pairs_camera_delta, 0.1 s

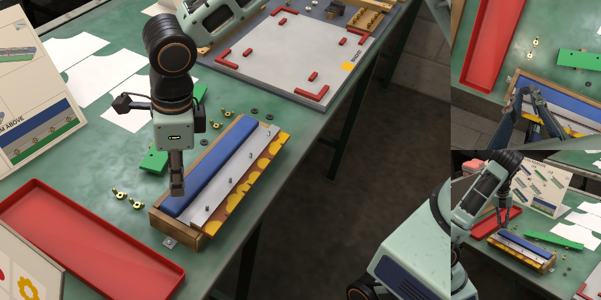R -89 57 768, -4 72 69, -13 -69 71, 19. Base. Camera 1520, 5 -71 -70

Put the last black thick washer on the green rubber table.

position x=-56 y=-20 z=+16 rotation rx=+0.2 ry=+3.8 rz=+4.0 grip=-19 | base forward=+0 left=+0 turn_left=+0.0
